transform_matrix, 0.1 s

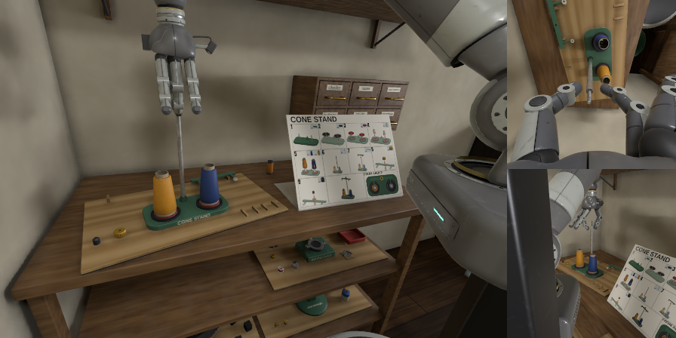R 701 -98 1079, 0 0 -100, -60 80 0, 32, tips 0 -29 176, 30 123 159, 0 26 178, -30 122 159. Base. Camera 347 447 1170, 24 -89 -38, -96 -28 5
matrix: -0.797 -0.603 -0.003 0.701 -0.603 0.797 -0.004 -0.098 0.005 -0.001 -1.000 1.079; gripper: 0.032; thumb: 0.000 -0.029 0.176; index: 0.030 0.123 0.159; middle: 0.000 0.026 0.178; ring: -0.030 0.122 0.159
base: 0.000 0.000 0.000

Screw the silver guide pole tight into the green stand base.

matrix: -0.797 -0.604 -0.003 0.701 -0.604 0.797 -0.004 -0.099 0.005 -0.001 -1.000 1.078; gripper: 0.027; thumb: 0.000 -0.024 0.176; index: 0.030 0.125 0.157; middle: 0.000 0.022 0.178; ring: -0.030 0.125 0.157
